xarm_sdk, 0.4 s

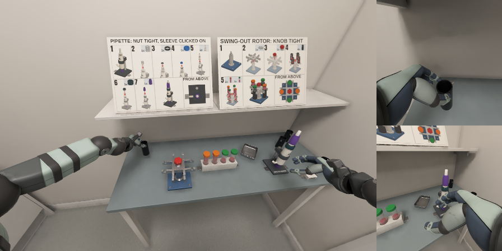R 346 -471 219, 60 41 -69, 56 -83 -1, 47, tips 12 10 104, 20 69 105, 5 69 106, -8 34 56. L 690 120 131, 29 -57 -77, -89 -45 -1, 20, tips 12 -17 104, 12 -61 105, 5 -38 53, -8 -36 47. Base. Head -12 35. Camera 139 -19 611, 80 -17 -58, -21 -98 0
right.set_servo_cartesian([345.9, -470.8, 219.0, -179.2, -46.7, 33.6])
right.set_gripper_position(494)
right.move_thumb(12.5, 9.7, 104.2)
right.move_index(19.8, 68.8, 105.0)
right.move_middle(5.0, 69.3, 105.5)
right.move_ring(-8.2, 34.0, 55.6)
left.set_servo_cartesian([690.4, 119.7, 130.6, -179.3, -39.7, -63.9])
left.set_gripper_position(208)
left.move_thumb(12.2, -17.2, 104.0)
left.move_index(12.1, -61.3, 105.1)
left.move_middle(5.1, -37.6, 52.7)
left.move_ring(-8.3, -35.8, 47.0)
base.move(0.0, 0.0, 0.0)
head.move(-12.0, 35.1)

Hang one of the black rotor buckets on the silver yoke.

right.set_servo_cartesian([345.8, -471.7, 218.5, -179.2, -46.7, 33.6])
right.set_gripper_position(500)
right.move_thumb(12.0, 9.6, 104.6)
right.move_index(20.5, 69.4, 105.0)
right.move_middle(5.4, 70.0, 104.8)
right.move_ring(-8.2, 34.0, 55.0)
left.set_servo_cartesian([690.3, 118.9, 131.0, -179.3, -39.7, -63.9])
left.set_gripper_position(50)
left.move_thumb(13.3, -30.1, 101.2)
left.move_index(14.1, -48.7, 102.5)
left.move_middle(5.1, -37.1, 53.3)
left.move_ring(-8.3, -35.8, 46.9)
base.move(-3.1, -114.2, 3.3)
head.move(-12.1, 35.2)
